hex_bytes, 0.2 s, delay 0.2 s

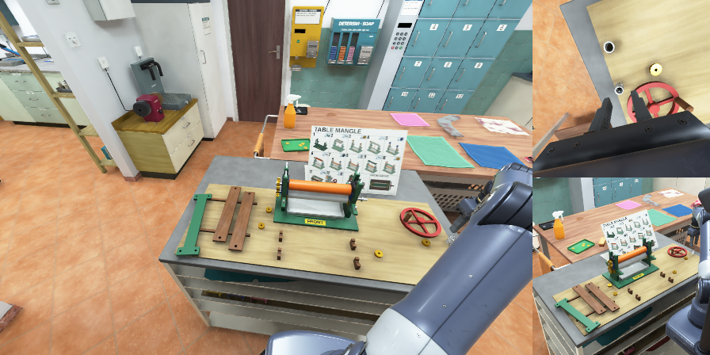R 647 573 392, -1 100 0, -99 -1 13, 36. Base. Camera 662, 0 66 75, 100 0 0

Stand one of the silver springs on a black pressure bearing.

800800800800800800ABA800800800
